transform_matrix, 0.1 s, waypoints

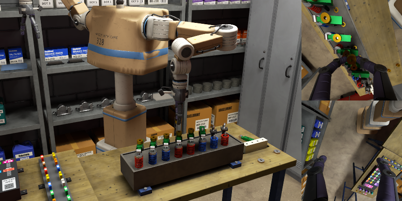R 311 -354 1334, 0 0 -100, 0 100 0, 126, tips 0 -74 146, 0 74 147. L 163 471 1039, 1 -1 -100, -76 -65 0, 18, tips 0 18 145, 0 -18 145. Base. Camera 1167 1137 1582, -73 -59 -35, -63 78 0
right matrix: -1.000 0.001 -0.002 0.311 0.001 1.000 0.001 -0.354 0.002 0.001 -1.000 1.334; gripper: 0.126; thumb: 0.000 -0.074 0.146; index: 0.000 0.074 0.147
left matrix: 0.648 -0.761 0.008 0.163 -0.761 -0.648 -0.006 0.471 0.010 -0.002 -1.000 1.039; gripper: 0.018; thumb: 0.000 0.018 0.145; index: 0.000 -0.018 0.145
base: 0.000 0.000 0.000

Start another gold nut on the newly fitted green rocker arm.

right matrix: -1.000 0.001 -0.001 0.311 0.001 1.000 0.000 -0.354 0.001 0.000 -1.000 1.334
left matrix: 0.807 -0.590 -0.005 0.103 -0.590 -0.807 -0.005 0.512 -0.002 0.007 -1.000 1.032; gripper: 0.005; thumb: 0.000 -0.002 0.137; index: 0.000 0.011 0.132
